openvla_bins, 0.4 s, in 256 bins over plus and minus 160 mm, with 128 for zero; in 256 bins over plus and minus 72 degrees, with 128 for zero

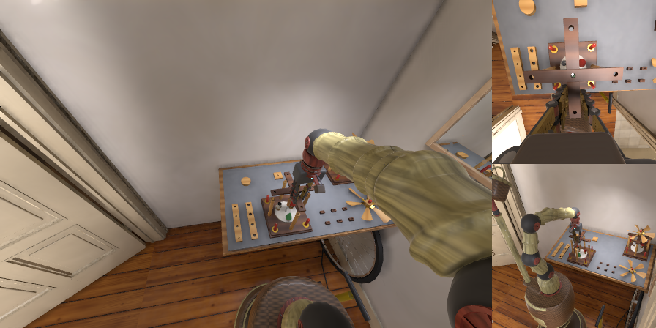R 212 132 666, 0 69 73, 99 -11 10, 25. Base. Camera 825, 0 -69 -72

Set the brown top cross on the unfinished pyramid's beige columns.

127 132 133 128 128 128 0 128 128 128
